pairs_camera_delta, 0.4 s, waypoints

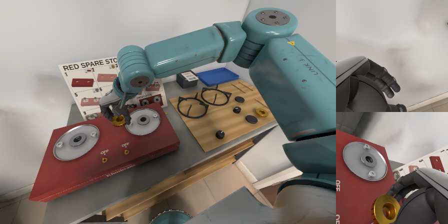R -172 25 400, 0 70 72, -93 -26 26, 50, tips 15 15 124, 24 80 125, 6 80 125. L -652 100 279, 0 69 72, 65 55 -53, 22, tips 15 -28 124, 23 -65 125, 7 -65 125. Base. Head -23 46. Camera 1278, 0 -70 -72

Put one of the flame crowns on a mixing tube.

R: position x=-140 y=+29 z=-20 rotation rx=+0.3 ry=-0.3 rz=+0.3 grip=-15 thumb thumb_x=+1 thumb_y=+16 thumb_z=-3 index index_x=-1 index_y=-8 index_z=-1 middle middle_x=-1 middle_y=-8 middle_z=-2 | L: position x=+0 y=+1 z=+1 rotation rx=-0.1 ry=+0.1 rz=-0.1 grip=+1 thumb thumb_x=+0 thumb_y=+0 thumb_z=+0 index index_x=+0 index_y=+0 index_z=+0 middle middle_x=+0 middle_y=+0 middle_z=+0 | base forward=+0 left=+0 turn_left=+0.0 | head pan=+0.1 tilt=+0.0
